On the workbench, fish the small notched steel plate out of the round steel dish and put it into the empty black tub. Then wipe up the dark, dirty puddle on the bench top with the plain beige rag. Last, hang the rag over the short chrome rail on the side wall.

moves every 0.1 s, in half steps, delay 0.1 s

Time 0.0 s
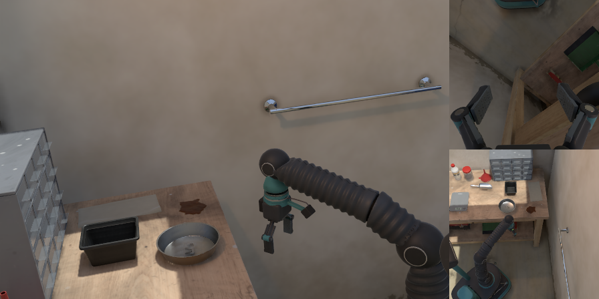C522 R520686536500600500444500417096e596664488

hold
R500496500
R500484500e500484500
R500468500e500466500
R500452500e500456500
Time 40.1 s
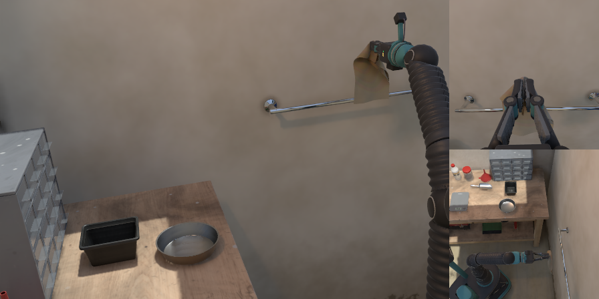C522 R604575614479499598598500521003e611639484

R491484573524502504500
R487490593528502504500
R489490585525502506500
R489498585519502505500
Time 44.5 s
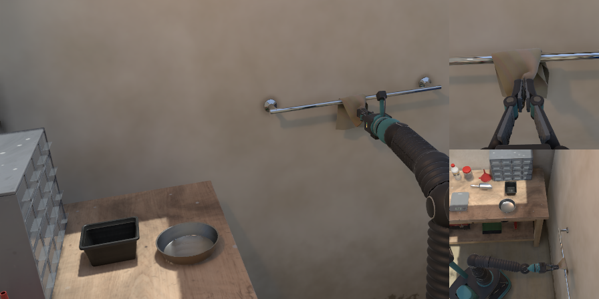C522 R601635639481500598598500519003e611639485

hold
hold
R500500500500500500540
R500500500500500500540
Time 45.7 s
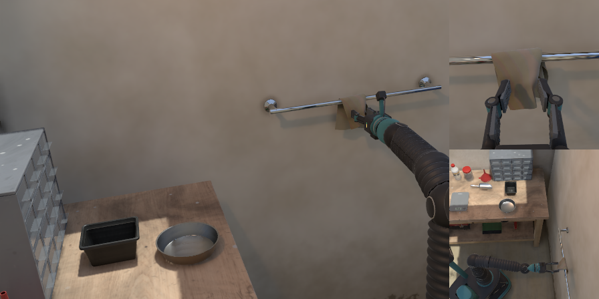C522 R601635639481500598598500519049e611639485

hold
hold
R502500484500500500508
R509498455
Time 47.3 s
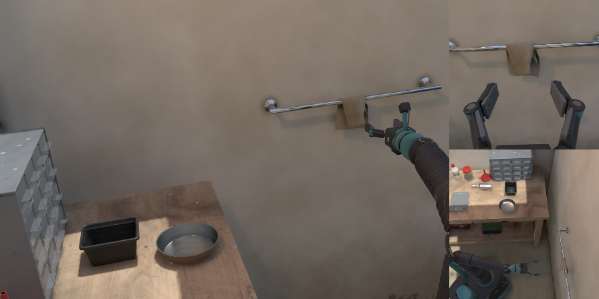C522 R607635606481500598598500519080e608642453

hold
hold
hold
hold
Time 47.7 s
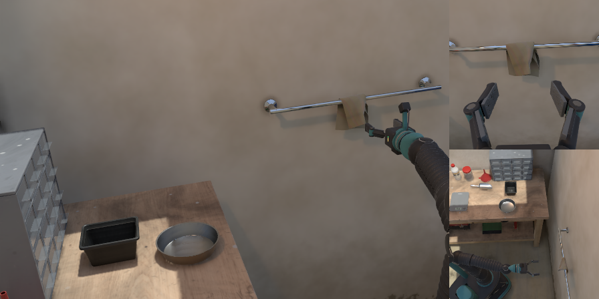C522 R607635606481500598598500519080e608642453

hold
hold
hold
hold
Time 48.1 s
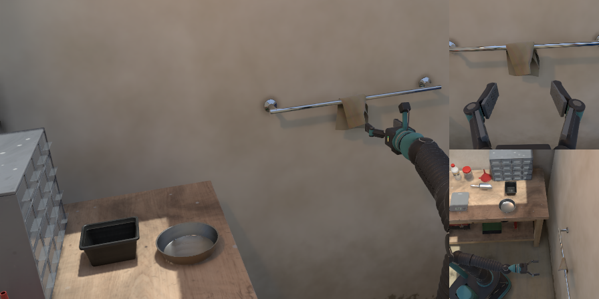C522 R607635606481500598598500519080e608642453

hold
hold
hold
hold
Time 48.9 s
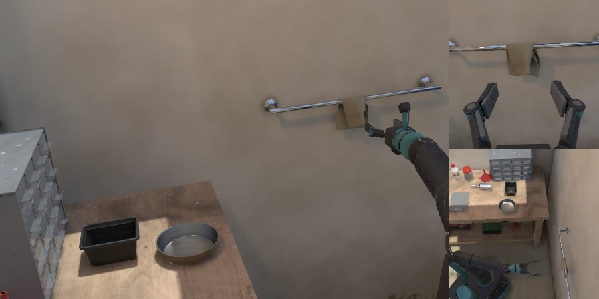C522 R607635606481500598598500519080e608642453

hold
hold
hold
hold
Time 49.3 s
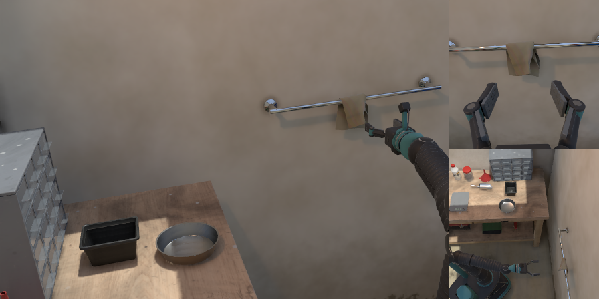C522 R607635606481500598598500519080e608642453

done
